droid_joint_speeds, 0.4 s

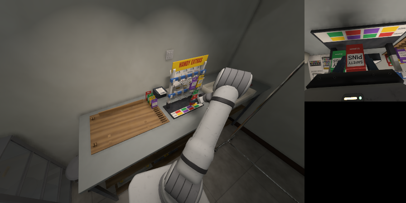R joints 50 42 94 67 44 -115, 582 -406 121, 68 18 -71, -25 97 0, 57. Torso joints 526. Base. Head -14 41. Camera 6 130 715, 73 -18 -66, -24 -97 0

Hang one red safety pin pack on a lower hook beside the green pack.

[-0.02, 0.01, -0.02, 0.00, -0.01, 0.02, 0.51, 0.000, 0.000, 0.000, 0.000, 0.00, 0.00]
